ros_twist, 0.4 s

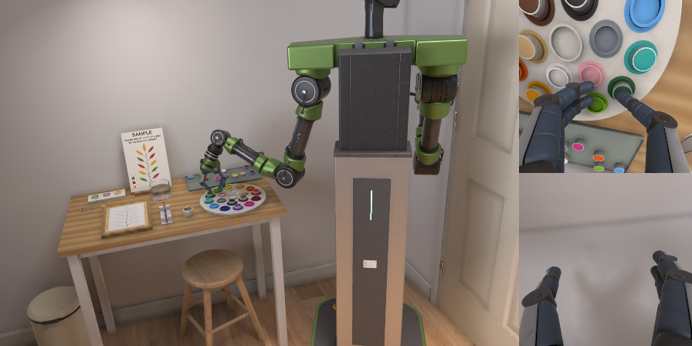R 618 -221 1156, 99 0 -13, 13 0 99, 126, tips 0 -75 146, 12 74 147, -12 74 147. L 179 678 847, 4 -7 -100, -51 85 -8, 32, tips 0 25 145, 12 -24 146, -12 -24 147. Base. Camera -1658 30 1746, 89 21 -40, 20 -98 -7

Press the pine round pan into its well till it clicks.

right_twist: {linear: {x: -0.001, y: -0.005, z: -0.001}, angular: {x: 0.00, y: 0.00, z: 0.00}}
right_gripper: {position: 0.126}
right_thumb: {thumb_x: 0.000, thumb_y: 0.000, thumb_z: 0.000}
right_index: {index_x: 0.000, index_y: 0.000, index_z: 0.000}
right_middle: {middle_x: 0.000, middle_y: 0.000, middle_z: 0.000}
left_twist: {linear: {x: 0.000, y: -0.003, z: -0.038}, angular: {x: 0.00, y: 0.00, z: 0.00}}
left_gripper: {position: 0.033}
left_thumb: {thumb_x: 0.000, thumb_y: 0.003, thumb_z: 0.003}
left_index: {index_x: 0.000, index_y: 0.000, index_z: 0.000}
left_middle: {middle_x: 0.000, middle_y: 0.000, middle_z: 0.000}
cmd_vel: {linear: {x: -0.001, y: 0.000}, angular: {z: 0.002}}
